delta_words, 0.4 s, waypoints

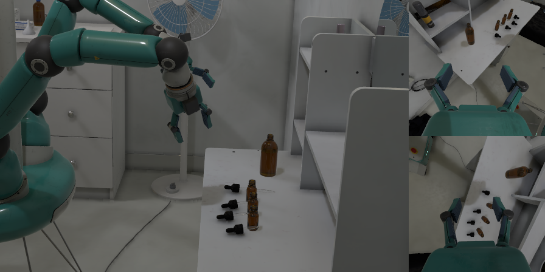R -9 508 1530, 21 87 44, 86 -39 34, 66. L 0 499 1867, 57 50 -65, -78 7 -63, 96. Camera 685, 1 32 95, 100 -3 0

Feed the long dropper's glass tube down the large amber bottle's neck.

R right 32 down 30 away 20 tipnear 12 ccw 16 tipright 7 close 11 L right 45 down 31 near 31 tipnear 4 ccw 1 tipright 2
